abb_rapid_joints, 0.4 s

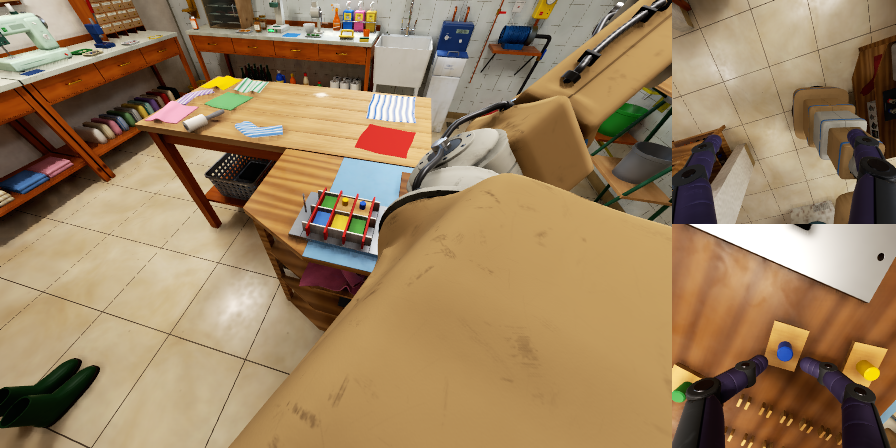R joints 44 126 -128 84 -12 31 -67, -136 -690 67, 0 0 -100, -63 77 0, 33, tips 0 -25 146, 0 24 146. L joints -18 147 36 110 -69 49 -122, 330 335 340, 0 0 -100, 0 -100 0, 126, tips 0 75 146, 0 -74 147. Torso joints 581. Base. Head -60 50. Camera 52 -68 566, 32 -55 -77, -87 -50 0
T_ROB_R: MoveAbsJ [43.9,126.5,-128.3,84.4,-11.7,31.0,-67.5], vmax, fine, tool0;
T_ROB_R: g_MoveTo 32.5;
T_ROB_R: Set_thumb [0.0,-24.7,145.6];
T_ROB_R: Set_index [0.0,24.4,146.1];
T_ROB_L: MoveAbsJ [-18.4,146.6,35.9,110.1,-69.3,49.2,-122.2], vmax, fine, tool0;
T_ROB_L: g_MoveTo 126.1;
T_ROB_L: Set_thumb [0.0,74.6,146.0];
T_ROB_L: Set_index [0.0,-74.1,146.5];
Set_torso [581.1];
Set_base [0.0,0.0,0.0];
Set_head [-59.9,50.1];

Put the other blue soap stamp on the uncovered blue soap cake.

T_ROB_R: MoveAbsJ [48.9,123.4,-133.5,82.2,-10.6,28.9,-67.1], vmax, fine, tool0;
T_ROB_R: Set_thumb [0.0,-24.8,145.6];
T_ROB_R: Set_index [0.0,24.5,146.1];
T_ROB_L: MoveAbsJ [-18.4,146.5,35.8,110.1,-69.3,49.2,-122.3], vmax, fine, tool0;
